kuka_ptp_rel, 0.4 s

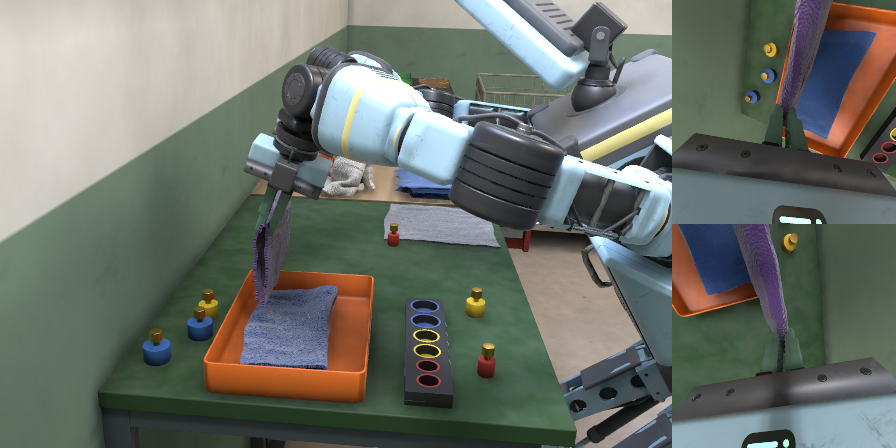R joints 126 -2 -66 60 67 -97 143, 640 46 199, 34 10 -94, 94 7 35, 5. L joints 145 45 -100 89 -86 81 -42, 622 268 198, 34 -4 -94, -94 -7 -34, 6. Torso joints 337. Base. Camera 385 1168 530, 14 -93 -33, -99 -16 2

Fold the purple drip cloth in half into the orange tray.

R: PTP_REL {A1 -0.01, A2 0.00, A3 0.00, A4 -0.10, A5 0.00, A6 0.04, A7 -0.08}
R: GRIP(6.8)
L: PTP_REL {A1 -0.04, A2 -0.08, A3 -0.01, A4 -0.11, A5 0.00, A6 -0.01, A7 -0.03}
L: GRIP(7.1)
SET_base({forward -2.5, left 56.1, turn_left 0.05})
